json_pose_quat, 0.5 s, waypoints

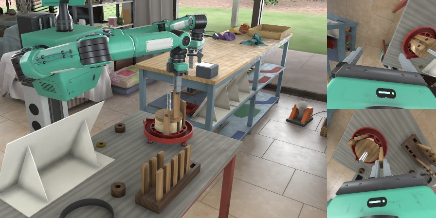R 607 38 286, 0 0 -100, 71 -70 0, 11. L 559 378 304, 0 -1 -100, 0 -100 1, 110. Base. Camera 1111 -1149 768, -39 82 -41, 90 44 2
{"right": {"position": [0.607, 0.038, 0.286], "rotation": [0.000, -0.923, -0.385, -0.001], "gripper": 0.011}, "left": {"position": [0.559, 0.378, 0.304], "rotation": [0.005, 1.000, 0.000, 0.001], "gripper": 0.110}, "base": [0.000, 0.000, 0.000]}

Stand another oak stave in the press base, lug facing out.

{"right": {"position": [0.605, 0.038, 0.216], "rotation": [0.000, -0.916, -0.402, -0.001], "gripper": 0.000}}
